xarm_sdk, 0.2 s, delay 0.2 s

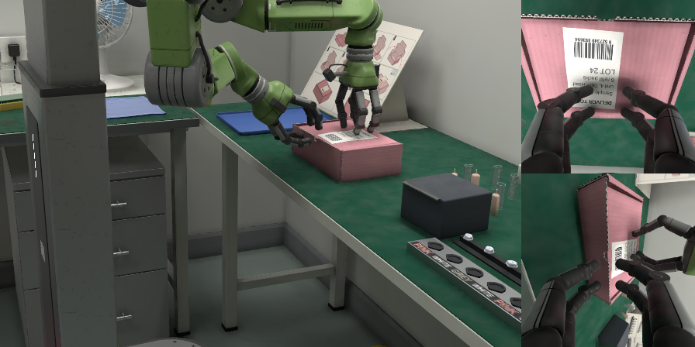R 398 -30 847, 78 0 -62, 62 -1 78, 21, tips 18 -18 146, 18 19 147, -18 19 147, -18 -18 147. L 538 -7 841, 2 0 -100, 1 100 0, 40, tips 19 27 146, 18 -29 147, -18 -28 146, -18 28 147. Base. Camera -348 -1409 1281, 40 86 -32, 91 -41 2
right.set_servo_cartesian([398.3, -30.2, 847.0, 128.3, -0.3, 89.4])
right.set_gripper_position(142)
right.move_thumb(18.4, -18.4, 146.5)
right.move_index(18.4, 18.6, 146.7)
right.move_middle(-18.4, 18.7, 146.5)
right.move_ring(-18.4, -18.4, 146.6)
left.set_servo_cartesian([538.1, -6.8, 840.6, -179.8, 1.2, 179.6])
left.set_gripper_position(273)
left.move_thumb(18.6, 27.2, 146.4)
left.move_index(18.4, -29.3, 147.1)
left.move_middle(-18.4, -28.2, 146.5)
left.move_ring(-18.4, 28.1, 146.9)
base.move(0.0, 0.0, 0.0)

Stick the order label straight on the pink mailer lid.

right.set_servo_cartesian([400.2, -32.5, 798.1, 128.2, -0.1, 89.7])
right.set_gripper_position(144)
right.move_thumb(18.4, -18.5, 146.8)
right.move_index(18.4, 18.9, 146.8)
right.move_middle(-18.4, 18.5, 146.8)
right.move_ring(-18.4, -19.0, 147.0)
left.set_servo_cartesian([536.9, -33.8, 837.4, -180.1, 1.2, 179.6])
left.set_gripper_position(203)
left.move_thumb(18.6, 21.5, 145.9)
left.move_index(18.4, -20.6, 145.2)
left.move_middle(-18.4, -20.7, 145.4)
left.move_ring(-18.4, 19.4, 145.1)
base.move(0.1, 0.0, 0.0)
